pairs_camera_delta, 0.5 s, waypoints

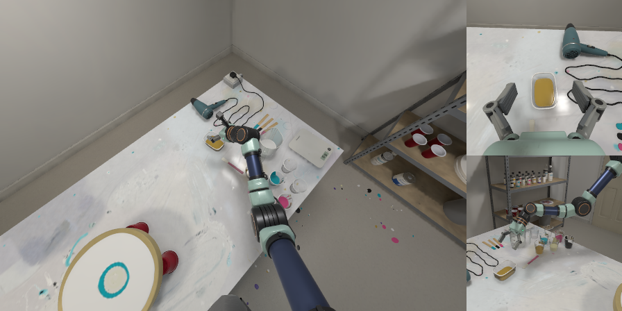R -86 -124 773, -61 -22 76, 63 -71 30, 96. Base. Head -44 67. Camera 833, 0 -39 -92

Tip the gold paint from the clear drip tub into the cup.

position x=+0 y=+34 z=+79 | base forward=+0 left=+0 turn_left=+0.0 | head pan=-0.1 tilt=-0.1
